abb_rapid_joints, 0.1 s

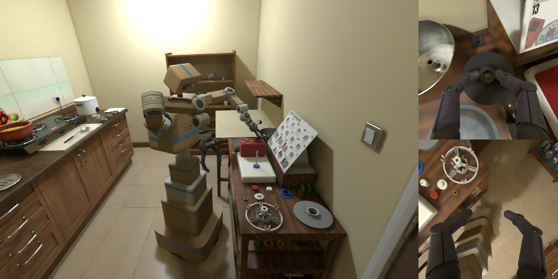R joints 146 40 -131 123 -71 12 -81, 399 -339 282, 31 -15 -94, -43 -90 0, 59, tips 0 -38 146, 0 38 147. L joints 102 65 -125 106 -30 -30 -146, 513 428 116, 67 6 -74, 9 -100 0, 24, tips 0 19 145, 0 -22 146. Torso joints 477. Base. Camera 732 -1087 822, -38 82 -43, 91 41 -4
T_ROB_R: MoveAbsJ [146.3,40.2,-130.6,123.3,-71.0,12.4,-81.3], vmax, fine, tool0;
T_ROB_R: g_MoveTo 59.5;
T_ROB_R: Set_thumb [0.0,-38.4,146.3];
T_ROB_R: Set_index [0.0,37.7,146.7];
T_ROB_L: MoveAbsJ [101.7,64.7,-125.2,105.8,-30.2,-30.3,-145.9], vmax, fine, tool0;
T_ROB_L: g_MoveTo 23.9;
T_ROB_L: Set_thumb [0.0,18.9,144.6];
T_ROB_L: Set_index [0.0,-21.6,145.7];
Set_torso [477.5];
Set_base [0.0,0.0,0.0];

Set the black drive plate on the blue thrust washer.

T_ROB_R: g_MoveTo 60.1;
T_ROB_R: Set_thumb [0.0,-39.1,146.3];
T_ROB_R: Set_index [0.0,37.9,146.7];
T_ROB_L: MoveAbsJ [108.3,69.5,-123.2,117.1,-40.5,-32.8,-141.0], vmax, fine, tool0;
T_ROB_L: g_MoveTo 8.9;
T_ROB_L: Set_thumb [0.0,-15.7,123.2];
T_ROB_L: Set_index [0.0,29.4,109.7];
